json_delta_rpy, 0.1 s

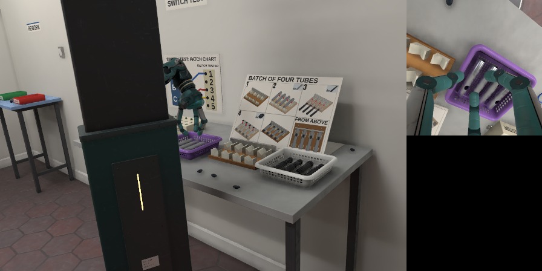R 198 -285 104, 0 0 -100, 91 42 0, 42, tips 0 -29 153, 25 15 153, -25 15 153. Base. Camera -969 111 458, 90 -33 -29, -37 -93 -8

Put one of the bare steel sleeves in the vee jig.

{"arm": {"grip": 0.29}, "base": {"forward": 22.8, "left": 0.0, "turn_left": 0.0}}
